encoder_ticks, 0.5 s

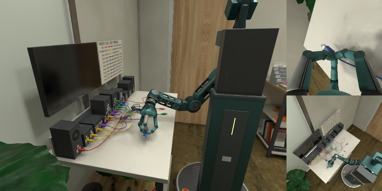R joints -111 33 81 68 -76 120, -282 444 48, -60 1 -80, 80 -3 -60, 0, tips 0 -6 134, 8 5 140, -8 5 140. Torso joints 547. Base. Camera -993 284 535, 91 22 -35, 23 -97 -1
787,2428,2966,2825,1183,3413,0,0,-6,134,8,5,140,-8,5,140,547,0,0,2048

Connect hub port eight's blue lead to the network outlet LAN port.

776,2429,2866,2855,1215,3313,5,0,1,128,-12,-6,122,12,-7,122,547,0,0,2048
